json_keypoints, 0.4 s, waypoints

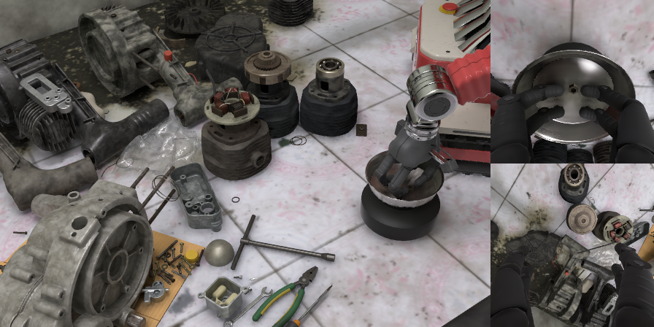R 649 69 380, 0 0 -100, 0 100 0, 126, tips 18 -74 147, 18 74 147, -18 74 147, -18 -74 147. L 273 373 85, 9 -8 -99, 69 73 0, 21, tips 18 18 131, 18 -19 130, -18 -19 130, -18 19 130. Camera 323 1268 916, 22 -72 -66, -97 -24 -7
{"right": {"points": [648.7, 68.8, 500.2, 648.6, -4.5, 380.3, 648.5, 141.6, 380.0], "thumb": [18.4, -73.8, 146.7], "index": [18.4, 73.7, 146.7], "middle": [-18.4, 73.7, 146.7], "ring": [-18.4, -73.7, 146.7]}, "left": {"points": [262.0, 383.4, 204.4, 287.0, 388.2, 85.3, 258.9, 358.4, 85.3], "thumb": [18.4, 18.4, 130.9], "index": [18.4, -18.6, 130.4], "middle": [-18.4, -18.6, 130.4], "ring": [-18.4, 18.6, 130.4]}}

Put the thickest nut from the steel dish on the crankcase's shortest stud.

{"left": {"points": [262.3, 383.6, 202.9, 287.4, 388.4, 83.8, 259.1, 358.5, 83.8], "thumb": [18.4, 19.0, 130.5], "index": [18.4, -18.8, 130.4], "middle": [-18.4, -18.8, 130.4], "ring": [-18.4, 18.8, 130.4]}}
